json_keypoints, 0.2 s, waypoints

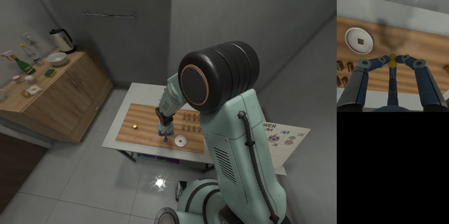R 330 278 869, 0 1 -100, 36 93 0, 16, tips 0 -17 146, 14 8 146, -13 8 146. Base. Camera 39 221 1559, 55 8 -83, 14 -99 0
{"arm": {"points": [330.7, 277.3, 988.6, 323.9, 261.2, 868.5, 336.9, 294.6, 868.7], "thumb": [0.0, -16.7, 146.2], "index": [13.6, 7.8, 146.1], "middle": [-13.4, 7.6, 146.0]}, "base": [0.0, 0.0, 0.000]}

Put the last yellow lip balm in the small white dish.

{"arm": {"points": [356.7, 232.4, 1011.3, 353.1, 223.0, 891.2, 359.7, 243.2, 891.3], "thumb": [0.0, -11.0, 144.0], "index": [6.3, 3.2, 142.4], "middle": [-6.1, 3.3, 142.3]}, "base": [-0.3, -0.3, 0.000]}
